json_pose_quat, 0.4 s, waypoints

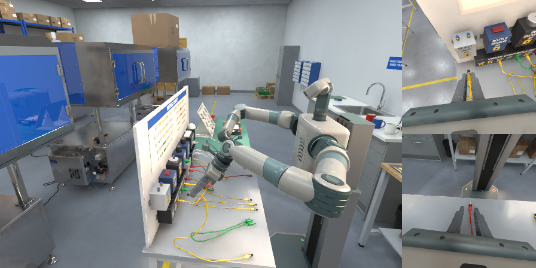R 401 -160 899, -59 0 -81, 7 100 -5, 30. L 666 415 1066, 59 0 -81, -6 -100 -4, 12. Base. Camera 541 1183 1623, 11 -93 -35, -99 -12 0
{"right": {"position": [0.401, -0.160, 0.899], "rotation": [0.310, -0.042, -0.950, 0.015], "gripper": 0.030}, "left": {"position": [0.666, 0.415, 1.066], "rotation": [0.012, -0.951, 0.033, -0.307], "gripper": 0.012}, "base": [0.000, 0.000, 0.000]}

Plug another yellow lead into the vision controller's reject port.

{"right": {"position": [0.393, -0.153, 0.889], "rotation": [0.328, -0.004, -0.945, 0.000]}, "left": {"position": [0.684, 0.333, 0.965], "rotation": [-0.001, -0.945, 0.001, -0.326], "gripper": 0.000}}
